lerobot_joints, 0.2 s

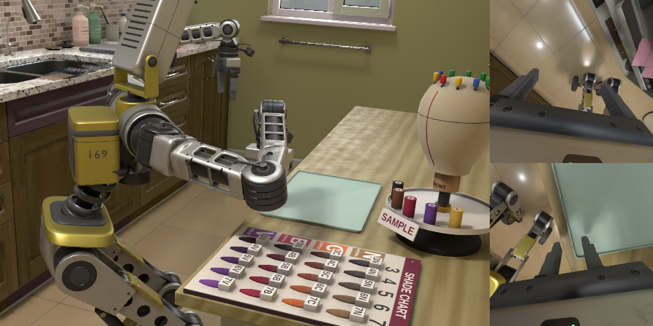R joints 81 61 -64 130 -81 107 20, 323 -223 39, 0 0 -100, 76 -65 -1, 36. L joints 148 57 -128 94 119 -102 29, 405 343 180, 0 0 -100, 0 -100 0, 110. Torso joints 224. Base. Camera -238 -1503 568, 35 89 -31, 94 -35 5
{"right_j1.pos": 81.0, "right_j2.pos": 61.0, "right_j3.pos": -63.8, "right_j4.pos": 130.2, "right_j5.pos": -81.0, "right_j6.pos": 106.6, "right_j7.pos": 19.8, "right_grip.pos": 33, "left_j1.pos": 147.9, "left_j2.pos": 57.3, "left_j3.pos": -127.8, "left_j4.pos": 93.6, "left_j5.pos": 118.8, "left_j6.pos": -102.1, "left_j7.pos": 29.3, "left_grip.pos": 100, "t1.pos": 224.5, "forward.pos": 0.0, "left.pos": 0.0, "turn_left.pos": 0.0}

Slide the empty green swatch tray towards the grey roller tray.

{"right_j1.pos": 80.5, "right_j2.pos": 60.8, "right_j3.pos": -64.3, "right_j4.pos": 130.7, "right_j5.pos": -82.3, "right_j6.pos": 106.4, "right_j7.pos": 20.6, "right_grip.pos": 33, "left_j1.pos": 147.9, "left_j2.pos": 57.4, "left_j3.pos": -127.8, "left_j4.pos": 93.6, "left_j5.pos": 118.8, "left_j6.pos": -102.1, "left_j7.pos": 29.2, "left_grip.pos": 100, "t1.pos": 224.5, "forward.pos": 0.0, "left.pos": 0.0, "turn_left.pos": 0.0}
